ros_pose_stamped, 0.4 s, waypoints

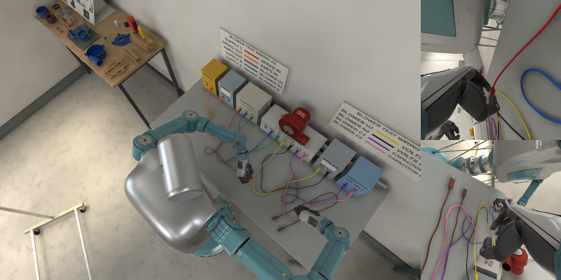R 379 -428 138, 58 27 -77, -42 91 0, 13, tips 18 27 107, 18 67 108, 6 43 74. L 339 -134 46, 17 -62 -77, 97 26 0, 2, tips 18 -34 106, 18 -58 108, 6 -44 67. Base. Camera 25 -327 1358, 23 35 -91, 69 -72 -11
right_pose: {position: {x: 0.3786, y: -0.4282, z: 0.1380}, orientation: {x: -0.204, y: 0.917, z: 0.074, w: 0.335}}
right_gripper: {position: 0.0127}
right_thumb: {thumb_x: 0.0175, thumb_y: 0.0273, thumb_z: 0.1066}
right_index: {index_x: 0.0176, index_y: 0.0666, index_z: 0.1078}
right_middle: {middle_x: 0.0064, middle_y: 0.0434, middle_z: 0.0744}
left_pose: {position: {x: 0.3390, y: -0.1342, z: 0.0455}, orientation: {x: 0.574, y: 0.745, z: -0.207, w: 0.271}}
left_gripper: {position: 0.0017}
left_thumb: {thumb_x: 0.0176, thumb_y: -0.0344, thumb_z: 0.1064}
left_index: {index_x: 0.0182, index_y: -0.0585, index_z: 0.1080}
left_middle: {middle_x: 0.0062, middle_y: -0.0438, middle_z: 0.0674}
base: {forward: 0.0000, left: 0.0000, turn_left: 0.000}

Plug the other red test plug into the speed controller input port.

right_pose: {position: {x: 0.3787, y: -0.4282, z: 0.1377}, orientation: {x: -0.204, y: 0.917, z: 0.074, w: 0.334}}
right_gripper: {position: 0.0128}
right_thumb: {thumb_x: 0.0174, thumb_y: 0.0271, thumb_z: 0.1066}
right_index: {index_x: 0.0173, index_y: 0.0667, index_z: 0.1079}
right_middle: {middle_x: 0.0064, middle_y: 0.0434, middle_z: 0.0746}
left_pose: {position: {x: 0.3409, y: -0.1326, z: 0.0931}, orientation: {x: 0.481, y: 0.807, z: -0.176, w: 0.294}}
left_gripper: {position: 0.0000}
left_thumb: {thumb_x: 0.0186, thumb_y: -0.0416, thumb_z: 0.1031}
left_index: {index_x: 0.0202, index_y: -0.0505, index_z: 0.1040}
left_middle: {middle_x: 0.0062, middle_y: -0.0438, middle_z: 0.0634}
